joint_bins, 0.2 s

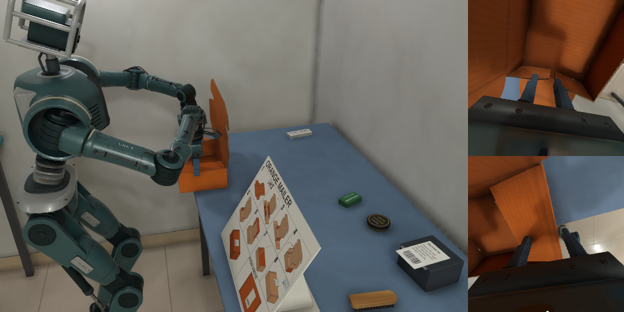R joints 65 15 -74 91 66 -99 74, 438 -12 865, 0 1 -100, -5 -100 -1, 62. L joints 66 49 -75 104 68 -85 -36, 472 217 862, 14 -1 -99, -99 0 -14, 32. Torso joints 381. Base. Camera 299 -1402 1649, 17 87 -47, 98 -21 -2

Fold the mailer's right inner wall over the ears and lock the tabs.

125 123 123 119 122 131 126 127 128 128 128 128 128 128 128 79 128 128 128 128
